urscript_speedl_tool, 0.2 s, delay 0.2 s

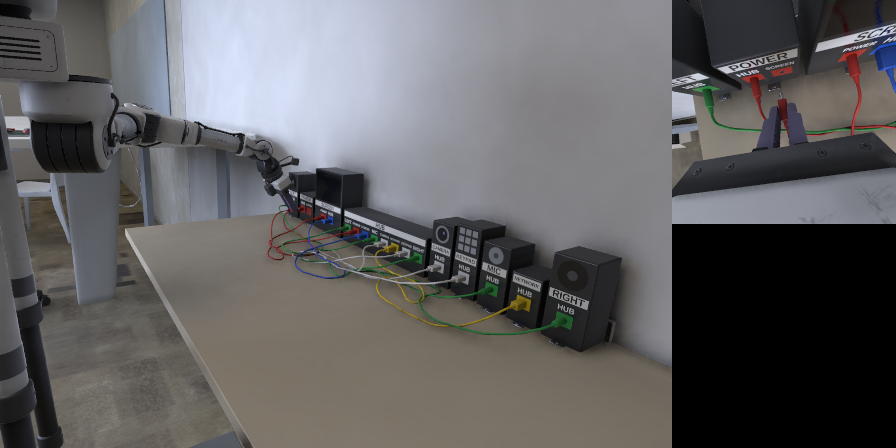R -137 315 1404, 44 86 28, 55 -1 -83, 11. Base. Camera 380, 1 25 97, 100 -4 0

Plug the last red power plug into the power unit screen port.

speedl(in_tool([0.000, 0.000, 0.000, 0.00, 0.00, 0.00]), a=5)
rq_move(255)
set_base([0.000, 0.000, 0.00])
